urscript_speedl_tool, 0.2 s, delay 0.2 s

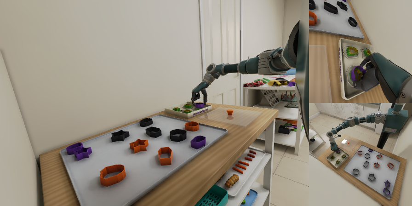R 260 237 923, 0 100 -1, -100 0 8, 33, tips 15 13 125, 15 77 125, 6 45 63, -10 43 56, -22 41 51. Base. Camera 1147, -3 21 98, 99 12 0

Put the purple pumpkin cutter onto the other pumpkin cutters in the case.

speedl(in_tool([0.001, 0.002, 0.021, 0.00, 0.00, 0.00]), a=5)
rq_move(208)
set_thumb([0.000, 0.000, 0.000])
set_index([0.000, 0.000, 0.000])
set_middle([0.000, 0.000, 0.000])
set_ring([0.000, 0.000, 0.000])
set_little([0.000, 0.000, 0.000])
set_base([0.000, 0.000, 0.00])
